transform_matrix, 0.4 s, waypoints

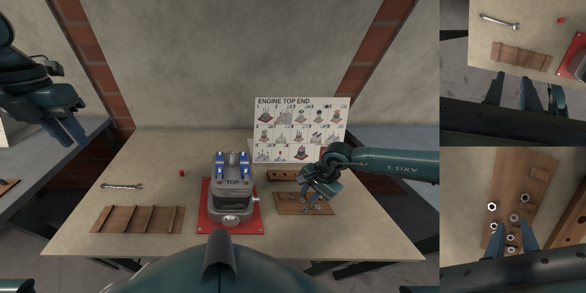R 395 -320 40, 1 -1 -100, 88 48 0, 25. L 374 332 316, -1 0 -100, 0 -100 0, 29. Base. Head 0 41. Camera 113 0 528, 75 0 -66, 0 -100 0
right matrix: -0.483 0.875 0.008 0.395 0.875 0.484 -0.010 -0.320 -0.013 0.002 -1.000 0.040; gripper: 0.025
left matrix: 1.000 0.003 -0.009 0.374 0.003 -1.000 -0.004 0.332 -0.009 0.004 -1.000 0.316; gripper: 0.029
base: 0.000 0.000 0.000
head: -0.001 0.719

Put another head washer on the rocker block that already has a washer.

right matrix: -0.496 0.869 0.009 0.397 0.868 0.496 -0.010 -0.315 -0.013 0.003 -1.000 0.018
left matrix: 1.000 0.003 -0.009 0.374 0.003 -1.000 -0.004 0.331 -0.009 0.004 -1.000 0.316
